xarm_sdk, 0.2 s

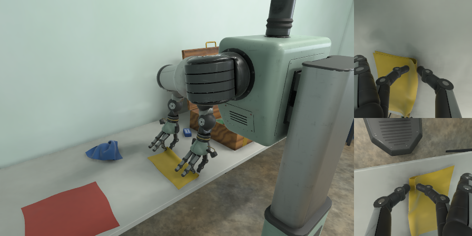R 327 0 35, -1 20 -98, 5 98 20, 11, tips 0 -15 145, 23 99 132, 0 14 146, -23 99 133. L 563 -19 33, -1 19 -98, -6 -98 -19, 15, tips 0 17 145, 23 -98 133, 0 -16 147, -23 -102 129. Base. Camera -296 643 684, 70 -59 -41, -64 -77 2
right.set_servo_cartesian([326.6, 0.2, 34.8, 168.5, -1.0, 177.3])
right.set_gripper_position(77)
right.move_thumb(0.0, -15.0, 144.9)
right.move_index(23.0, 99.0, 132.5)
right.move_middle(0.0, 14.2, 146.4)
right.move_ring(-23.0, 98.7, 132.6)
left.set_servo_cartesian([563.2, -18.8, 32.7, -168.9, 1.3, -3.1])
left.set_gripper_position(102)
left.move_thumb(0.0, 17.3, 145.1)
left.move_index(23.0, -98.4, 132.9)
left.move_middle(0.0, -15.5, 146.7)
left.move_ring(-23.0, -101.8, 129.4)
base.move(0.0, 0.0, 0.0)

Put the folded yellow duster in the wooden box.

right.set_servo_cartesian([326.3, -9.2, 41.8, 172.0, -0.6, 177.2])
right.set_gripper_position(105)
right.move_thumb(0.0, -18.6, 144.9)
right.move_index(23.0, 102.0, 130.2)
right.move_middle(0.0, 16.1, 146.3)
right.move_ring(-23.0, 101.5, 130.3)
left.set_servo_cartesian([563.9, -27.6, 40.3, -172.3, 1.1, -3.2])
left.set_gripper_position(124)
left.move_thumb(0.0, 19.1, 144.9)
left.move_index(23.0, -102.3, 129.6)
left.move_middle(0.0, -17.3, 146.7)
left.move_ring(-23.0, -102.0, 129.3)
base.move(0.1, -0.1, 0.0)
